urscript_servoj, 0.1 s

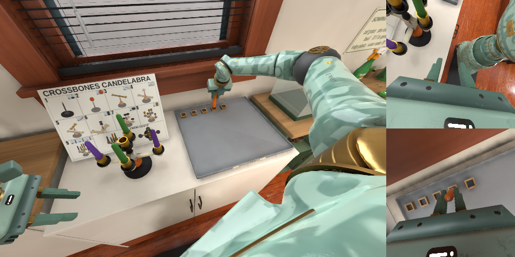R joints 102 62 -112 73 -116 62 -150, 598 -525 103, 34 -18 -92, -48 -88 -1, 17. L joints 60 50 -50 119 126 -99 165, 403 133 173, -14 -55 -82, -97 25 0, 40. Torso joints 277. Base. Head -37 48. Camera 155 -47 550, 54 -40 -74, -60 -80 0
servoj([1.7744, 1.0785, -1.9618, 1.2695, -2.0316, 1.0880, -2.6231]) # right
rq_move(216) # right
servoj([1.0422, 0.8792, -0.8796, 2.0841, 2.2063, -1.7312, 2.8858]) # left
rq_move(162) # left
set_torso([0.277])
set_base([0.000, 0.000, 0.0000])
set_head([-0.6388, 0.8334])

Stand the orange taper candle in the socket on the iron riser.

servoj([1.8517, 1.0919, -1.9713, 1.3878, -2.1029, 1.1869, -2.5608]) # right
rq_move(227) # right
servoj([1.0418, 0.8794, -0.8794, 2.0836, 2.2063, -1.7311, 2.8849]) # left
set_base([0.000, 0.000, 0.0001])
set_head([-0.6375, 0.8338])
